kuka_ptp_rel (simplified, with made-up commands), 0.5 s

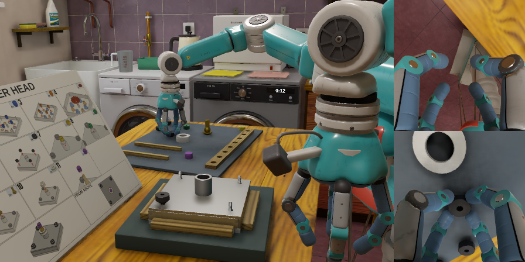R joints 91 98 -104 86 -71 71 -146, 423 -589 27, 1 0 -100, 84 -54 1, 23, tips 0 -18 123, 19 0 123, 0 19 123, -19 0 123. L joints 137 83 -123 122 -62 73 23, 378 302 146, 1 0 -100, 88 -47 1, 38, tips 0 25 123, 25 0 123, 0 -26 123, -25 0 123. Torso joints 331. Base. Camera 606 666 383, -20 -94 -27, -98 21 -1

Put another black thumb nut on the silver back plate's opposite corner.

R: PTP_REL {A1 2.06, A2 1.16, A3 1.58, A4 0.18, A5 -0.32, A6 3.73, A7 0.22}
R: GRIP(4.4)
R: SET_thumb({thumb_x 0.0, thumb_y 12.9, thumb_z -7.9})
R: SET_index({index_x -19.6, index_y 0.0, index_z -12.0})
R: SET_middle({middle_x 0.0, middle_y -19.7, middle_z -12.8})
R: SET_ring({ring_x 20.1, ring_y 0.0, ring_z -12.0})
L: PTP_REL {A1 -0.75, A2 -6.30, A3 0.76, A4 -2.66, A5 2.16, A6 -2.63, A7 12.75}
L: GRIP(38.0)
